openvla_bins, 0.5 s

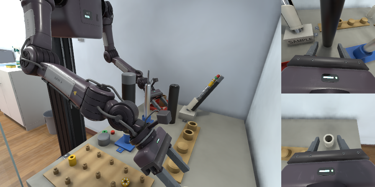R 99 206 338, 68 73 -7, -41 30 -86, 60. L 135 79 833, 55 71 -44, -76 20 -62, 66. Base. Camera 420, 3 -94 -34

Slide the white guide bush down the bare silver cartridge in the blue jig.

128 131 129 128 128 128 139 128 132 129 128 128 128 153 128 128 128
